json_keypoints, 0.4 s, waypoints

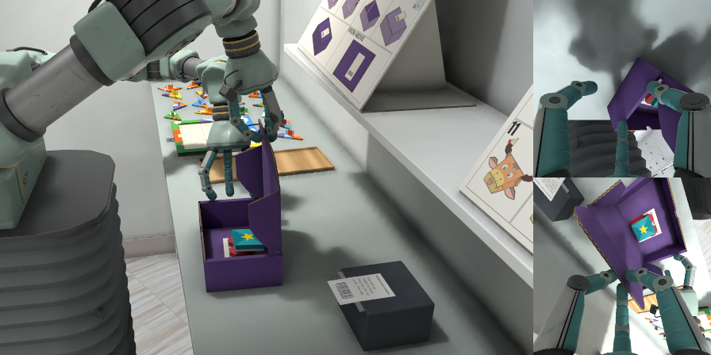R 505 14 1007, 24 0 -97, -48 87 -12, 14, tips 0 -15 147, 13 7 147, -13 8 147. L 455 137 828, 0 -39 -92, 86 -47 20, 79, tips 0 48 146, 41 -24 147, -41 -23 145. Base. Camera 350 -920 1386, 15 88 -44, 99 -16 1
{"right": {"points": [475.5, 14.2, 1123.5, 512.8, -0.5, 1009.2, 496.8, 28.8, 1005.1], "thumb": [0.0, -15.0, 146.6], "index": [12.5, 7.5, 146.6], "middle": [-12.7, 7.6, 146.8]}, "left": {"points": [454.1, 183.0, 939.0, 497.4, 113.3, 838.2, 411.8, 159.9, 818.4], "thumb": [0.0, 48.3, 146.5], "index": [41.5, -23.9, 146.8], "middle": [-41.0, -22.9, 145.0]}, "base": [0.0, 0.0, 0.000]}

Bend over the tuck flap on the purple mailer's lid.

{"right": {"points": [476.7, 13.9, 1122.8, 513.5, 0.0, 1008.3, 498.5, 27.6, 1004.5], "thumb": [0.0, -12.5, 146.5], "index": [10.7, 6.0, 146.7], "middle": [-10.3, 6.2, 146.9]}, "left": {"points": [453.9, 180.5, 928.1, 497.6, 113.6, 826.1, 413.2, 159.3, 806.9], "thumb": [0.0, 47.5, 146.7], "index": [41.7, -24.2, 146.8], "middle": [-37.0, -23.9, 147.0]}, "base": [-0.2, 0.0, -0.001]}
